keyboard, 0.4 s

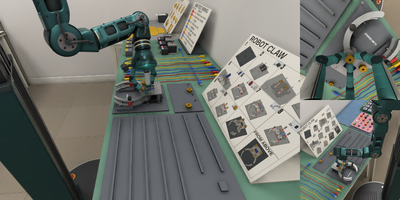R -29 379 615, -1 100 0, -26 0 97, 26, tips 0 -22 152, 19 11 152, -18 10 151. Base. Camera 446, -1 58 81, 100 2 0

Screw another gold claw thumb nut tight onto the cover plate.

> q33 z4 thumb 0 -2 0 middle -2 1 1
